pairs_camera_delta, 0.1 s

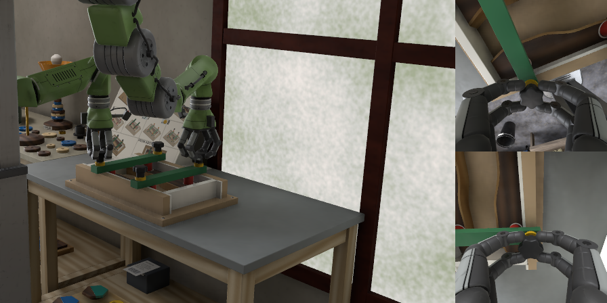R -83 22 1732, -4 97 24, 69 -15 71, 14, tips 19 -16 129, 18 15 129, -18 15 130, -18 -16 130. L -362 21 1697, -4 97 24, 38 23 -89, 17, tips 18 17 129, 18 -16 129, -18 -14 129, -18 15 128. Base. Camera 1333, 4 -97 -24

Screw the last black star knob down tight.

R: position x=+0 y=-2 z=-1 rotation rx=+0.0 ry=-1.5 rz=-0.3 grip=+1 thumb thumb_x=+0 thumb_y=-1 thumb_z=+0 index index_x=+0 index_y=+1 index_z=+0 middle middle_x=+0 middle_y=+1 middle_z=+0 ring ring_x=+0 ring_y=-1 ring_z=+0 | L: position x=+0 y=+0 z=+0 rotation rx=+0.0 ry=-1.9 rz=-0.5 grip=+1 thumb thumb_x=+0 thumb_y=+1 thumb_z=+0 index index_x=+0 index_y=-1 index_z=+0 middle middle_x=+0 middle_y=-1 middle_z=+0 ring ring_x=+0 ring_y=+1 ring_z=+0 | base forward=+0 left=+0 turn_left=+0.0
